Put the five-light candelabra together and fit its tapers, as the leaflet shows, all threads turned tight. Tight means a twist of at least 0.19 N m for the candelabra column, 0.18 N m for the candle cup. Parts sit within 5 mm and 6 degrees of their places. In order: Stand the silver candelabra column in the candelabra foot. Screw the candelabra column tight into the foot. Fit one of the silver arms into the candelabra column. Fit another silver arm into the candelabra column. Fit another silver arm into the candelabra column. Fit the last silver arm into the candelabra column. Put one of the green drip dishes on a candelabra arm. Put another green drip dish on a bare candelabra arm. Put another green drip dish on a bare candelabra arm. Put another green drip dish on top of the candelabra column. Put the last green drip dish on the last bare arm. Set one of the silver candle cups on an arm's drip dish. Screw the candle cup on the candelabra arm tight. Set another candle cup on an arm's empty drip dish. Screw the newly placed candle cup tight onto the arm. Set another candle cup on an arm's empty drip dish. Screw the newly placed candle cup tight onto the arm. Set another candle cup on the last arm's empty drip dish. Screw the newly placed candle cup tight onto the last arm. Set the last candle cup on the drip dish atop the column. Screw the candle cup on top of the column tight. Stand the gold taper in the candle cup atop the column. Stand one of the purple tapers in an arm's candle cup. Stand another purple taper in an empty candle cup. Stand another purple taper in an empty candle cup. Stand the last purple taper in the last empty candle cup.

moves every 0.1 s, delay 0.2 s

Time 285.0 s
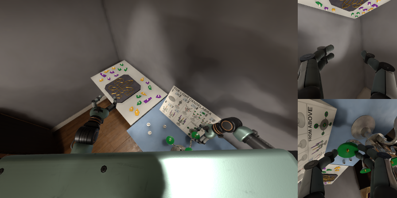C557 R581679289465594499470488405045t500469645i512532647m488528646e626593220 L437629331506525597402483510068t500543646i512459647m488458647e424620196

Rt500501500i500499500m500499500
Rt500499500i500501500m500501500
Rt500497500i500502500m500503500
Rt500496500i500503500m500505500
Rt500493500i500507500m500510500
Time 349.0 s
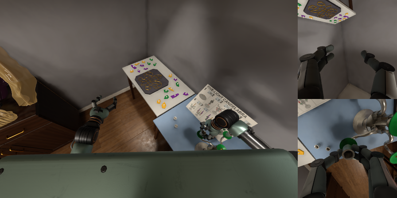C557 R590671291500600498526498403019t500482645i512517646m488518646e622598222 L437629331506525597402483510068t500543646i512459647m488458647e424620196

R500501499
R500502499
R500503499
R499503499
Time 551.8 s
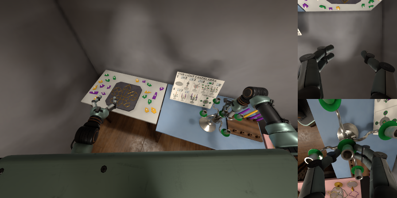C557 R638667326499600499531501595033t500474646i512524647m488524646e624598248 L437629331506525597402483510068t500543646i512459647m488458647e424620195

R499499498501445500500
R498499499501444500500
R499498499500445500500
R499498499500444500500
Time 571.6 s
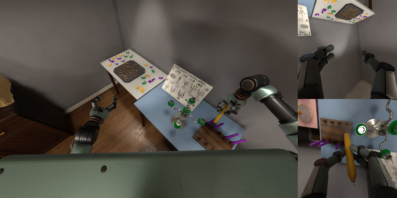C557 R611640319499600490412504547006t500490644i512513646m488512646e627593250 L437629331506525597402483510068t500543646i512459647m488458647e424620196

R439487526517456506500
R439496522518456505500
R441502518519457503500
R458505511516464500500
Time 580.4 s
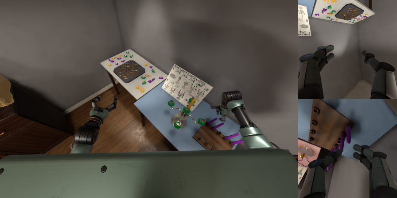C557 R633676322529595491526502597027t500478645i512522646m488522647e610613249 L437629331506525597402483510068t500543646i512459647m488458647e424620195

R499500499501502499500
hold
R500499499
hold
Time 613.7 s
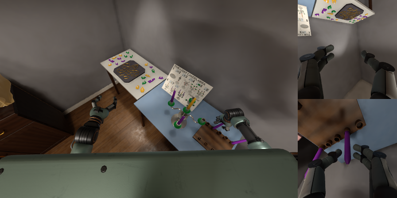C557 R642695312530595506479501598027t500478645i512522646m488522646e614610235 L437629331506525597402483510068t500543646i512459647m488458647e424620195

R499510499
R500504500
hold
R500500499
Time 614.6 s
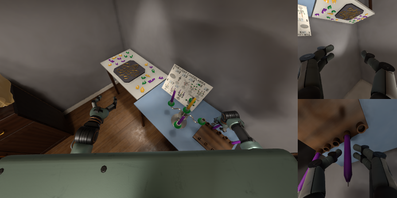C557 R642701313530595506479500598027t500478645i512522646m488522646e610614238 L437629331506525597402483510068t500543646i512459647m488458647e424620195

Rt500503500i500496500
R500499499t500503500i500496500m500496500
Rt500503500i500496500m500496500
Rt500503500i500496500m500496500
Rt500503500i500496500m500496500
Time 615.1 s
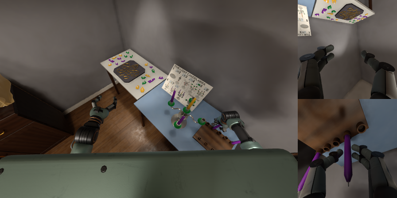C557 R642701313530595506479500598019t500481645i512518646m488518646e610614238 L437629331506525597402483510068t500543646i512459647m488458647e424620195

Rt500503500i500496500m500496500
Rt500503500i500496500m500496500
Rt500499500i500495500m500496500
Rt500503499i500498499m500498499
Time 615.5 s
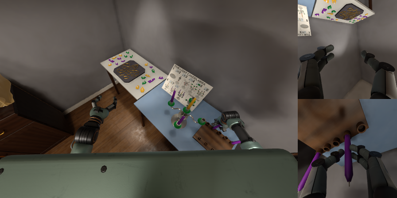C557 R642701313530595506479500598011t500485645i512513647m488513646e610614238 L437629331506525597402483510068t500543646i512459647m488458647e424620195

Rt500512495i500492496m500492496
Rt500522490i500486493m500486493
Rt500523488i500484492m500483492
Rt500522489i500483492
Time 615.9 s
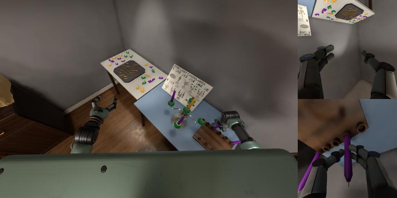C557 R642702312530595506479500598008t500486645i512511646m488511646e610614238 L437629331506525597402483510068t500543646i512459647m488458647e424620195

Ri500482492
hold
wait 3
R501499499
hold
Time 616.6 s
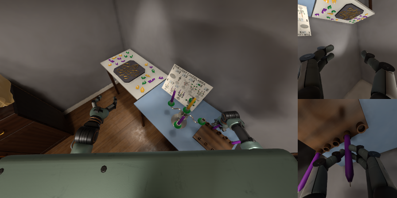C557 R642702313530595506479500598007t500487644i512511646m488511646e610614237 L437629331506525597402483510068t500543646i512459647m488458647e424620195

hold
hold
R499491498
R499483498
R500478499
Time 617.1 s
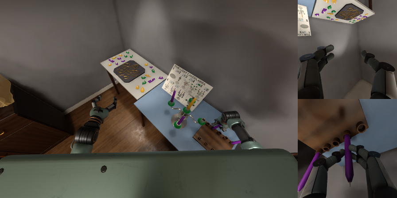C557 R643702313530595506479500598007t500487644i512511646m488511646e610614238 L437629331506525597402483510068t500543646i512459647m488458647e424620195

R499477499
R495476499500499500500
R488475500501498501500
R479467500501496501500
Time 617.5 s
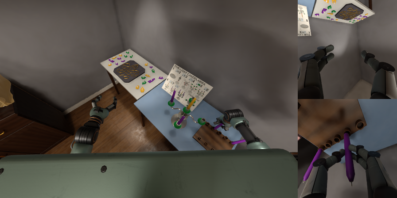C557 R642694312530595506479500598006t500487644i512511646m488511646e614610235 L437629331506525597402483510068t500543646i512459647m488458647e424620195

R471456501500493500500
R466449503498490500500
R464444504498488500500
R463442504498488500500
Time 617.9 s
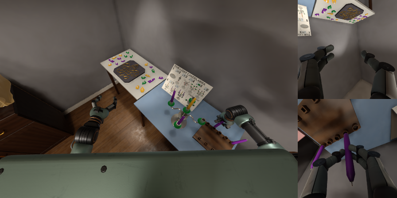C557 R634680313529595509472499596006t500488644i512511646m488511646e622601231 L437629331506525597402483510068t500543646i512459647m488458647e424620195

R462443504498489500500
R459447503499492500500
R459456502500496501500
R466471500502499502500
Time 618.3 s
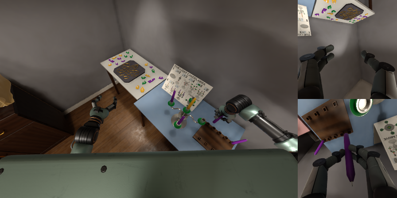C557 R619657315528595512457502590006t500488644i512511646m488511646e631587235 L437629331506525597402483510068t500543646i512459647m488458647e424620196

R475484499503501502500
R485493498503502501500
R491496498502502501500
R495498499
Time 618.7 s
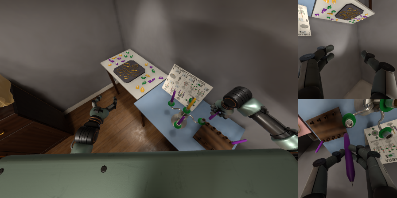C557 R606644315526595514454499589006t500488644i512511646m488511646e630591237 L437629331506525597402483510068t500543646i512459647m488458647e424620195

hold
R498499499
hold
hold
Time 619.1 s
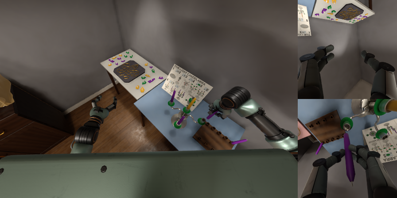C557 R603643315525595516455497590006t500488644i512511646m488511646e627594237 L437629331506525597402483510068t500543646i512459647m488458647e424620196

hold
hold
R493501495503500503500
R487503491505500506500
R488504491503500505500
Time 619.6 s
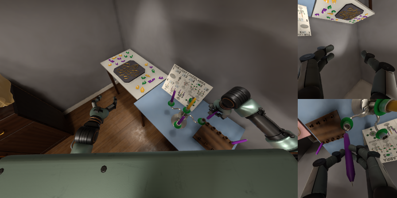C557 R602643315525595516456496589006t500488644i512511646m488511646e627594237 L437629331506525597402483510068t500543646i512459647m488458647e424620195

R492505494501500503500t500520490i500481491
R496504498501500502500
hold
R499500499
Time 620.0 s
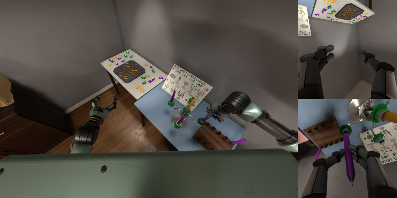C557 R598646312519596520456490589006t500487644i512511646m488511646e632584236 L437629331506525597402483510068t500543646i512459647m488458647e424620196

R499500499
hold
hold
hold
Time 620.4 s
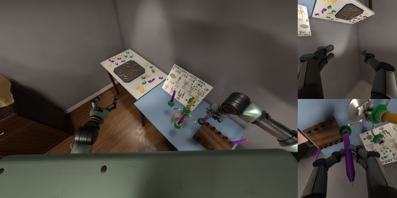C557 R598646312519596520456490589006t500487644i512511646m488511646e633583235 L437629331506525597402483510068t500543646i512459647m488458647e424620195

R499500500
R499501500
R499502499
R499502499
R499502499
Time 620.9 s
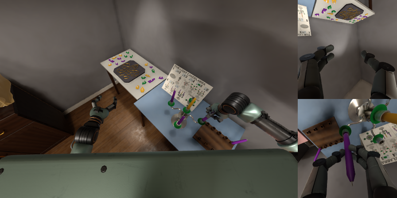C557 R598647312519596520456490589006t500487644i512511646m488511646e632585235 L437629331506525597402483510068t500543646i512459647m488458647e424620195

R499502499
R499503499
R499505499
R499505499
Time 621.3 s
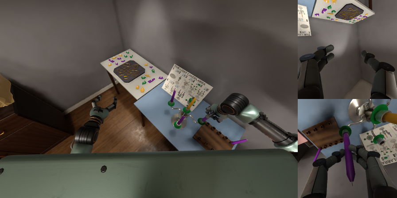C557 R598648312519596520456490589006t500487644i512511646m488511646e631588234 L437629331506525597402483510068t500543646i512459647m488458647e424620196

R499505499
R499505499
R499505500
R499505500
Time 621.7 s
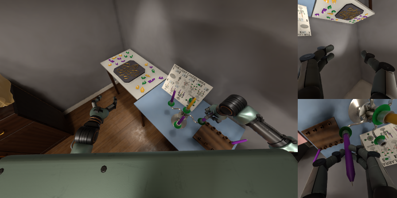C557 R598650312519596520456490589006t500487644i512511646m488511646e628592232 L437629331506525597402483510068t500543646i512459647m488458647e424620195

R499505499
R499503499
R499501499
R499499499
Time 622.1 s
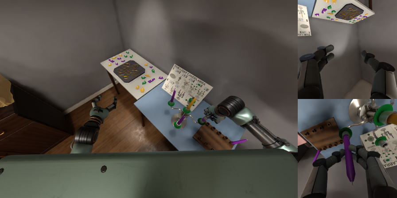C557 R598653312519596520456490589006t500487644i512511646m488511646e625596231 L437629331506525597402483510068t500543646i512459647m488458647e424620195

hold
hold
hold
hold
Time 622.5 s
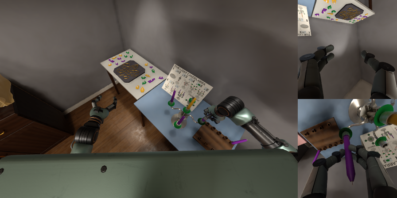C557 R598653312519596520456490589006t500487644i512511646m488511646e625597231 L437629331506525597402483510068t500543646i512459647m488458647e424620196

hold
Rt500516492i500484492m500486494
Rt500506497i500494497m500495498
Rt500499500i500501500m500501500
Rt500498500i500502500m500502500
Rt500497500i500503500m500503500
Rt500496500i500504500m500504500
Rt500492500i500510500m500508500
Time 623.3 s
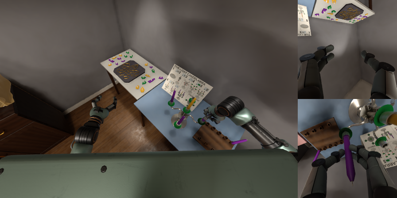C557 R598653312519596520456490589011t500485644i512513646m488514646e625597231 L437629331506525597402483510068t500543646i512459647m488458647e424620196

Rt500494501
Ri500506500
hold
hold
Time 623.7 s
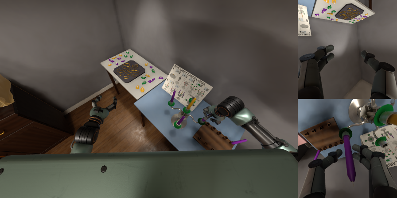C557 R598653312519596520456490589025t500478645i512521646m488521646e625597231 L437629331506525597402483510068t500543646i512459647m488458647e424620195

hold
hold
hold
R494495497
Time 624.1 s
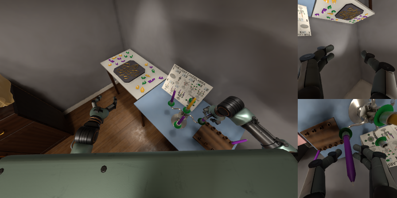C557 R598653312519596520456490589027t500477645i512522646m488522646e625597231 L437629331506525597402483510068t500543646i512459647m488458647e424620196

R487492494
R482489492
R480487490
R477485489
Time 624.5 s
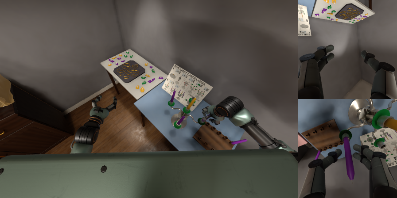C557 R593650310519596520456490589027t500477645i512522646m488522646e622601230 L437629331506525597402483510068t500543646i512459647m488458647e424620195

R476484489499501500500
R485480493499503499500
R497476499498503498500
R514470507497500496500
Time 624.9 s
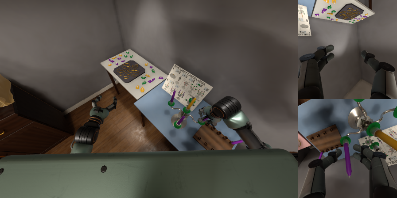C557 R586645307519596520457490590027t500477645i512522646m488522646e615609229 L437629331506525597402483510068t500543646i512459647m488458647e424620196

R528465515496496494500
R540465520497497493500
R546466524498501493500
R549469527501511495500
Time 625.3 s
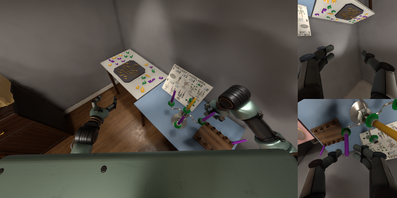C557 R593632311525595516455497589027t500477645i512522646m488522646e621603239 L437629331506525597402483510068t500543646i512459647m488458647e424620196

R550473530504520496500
R551483532508529497500
R549498534511535499500
R543518533512537500500
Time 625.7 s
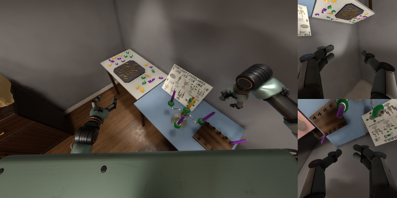C557 R614620323535593512473497596027t500477645i512522646m488522646e633582248 L437629331506525597402483510068t500543646i512459647m488458647e424620196

R534536529511534500500
R527552521509529500500
R522562510506524501500
R519563495503519503500
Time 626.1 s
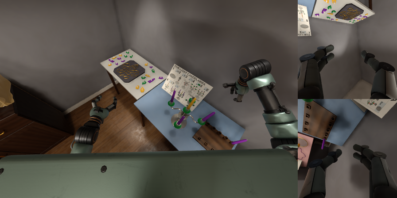C557 R632630336539592508524482595027t500478645i512522646m488522646e623597256 L437629331506525597402483510068t500543646i512459647m488458647e424620195

R520562482501516504500
R523554468499514505500
R526544457497512506500
R531534448496512506500
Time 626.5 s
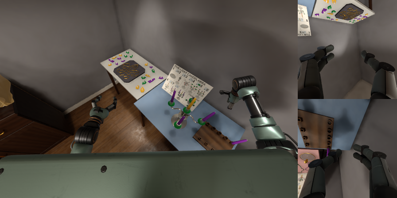C557 R641655333535594500549482585027t500478645i512522646m488522646e617605255 L437629330506525597402483510068t500543646i512459647m488458647e424619195

R532525445495511506500
R532518443495512505500
R532514441495515505500
R531511443495517504500
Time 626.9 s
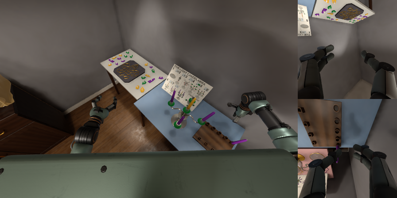C557 R654670312526596488565492576027t500478645i512522646m488522646e625597244 L437629331506525597402483510068t500543646i512459647m488458647e424619195

R528509447496518503500
R522507458496517501500
R513505474497514499500
R506504485499510499500
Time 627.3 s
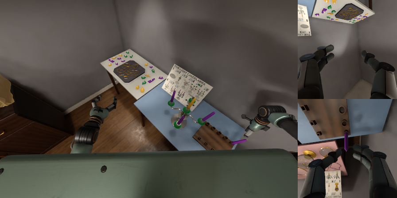C557 R668675287516596476583500555027t500478645i512522646m488522646e634581236 L437629331506525597402483510068t500543646i512459647m488458647e424620196

R503502492499506499500
R501500496
R500499497500501500500
hold
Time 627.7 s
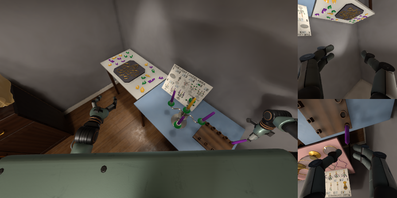C557 R670677283514595473589500547027t500478645i512522646m488522646e633582236 L437629331506525597402483510068t500543646i512459647m488458647e424620196

hold
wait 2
R498499500
hold
R498499500
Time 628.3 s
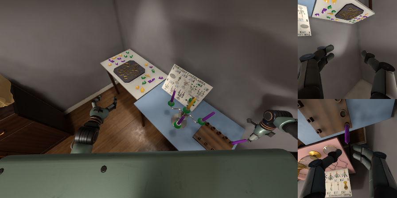C557 R670677283514595473589500546027t500477645i512522646m488522646e633581236 L437629331506525597402483510068t500543646i512459647m488458647e424620196

hold
hold
hold
R499512499500505500500
R500526499500509499500
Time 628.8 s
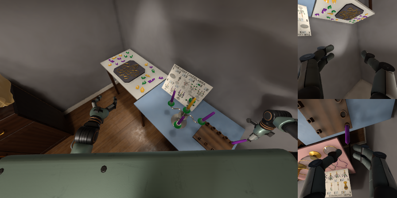C557 R670677283514595473589500546027t500478645i512522646m488522646e633582236 L437629331506525597402483510068t500543646i512459647m488458647e424620196

R498531500500507499500
R498528500
R499524500
R499522499500500500500
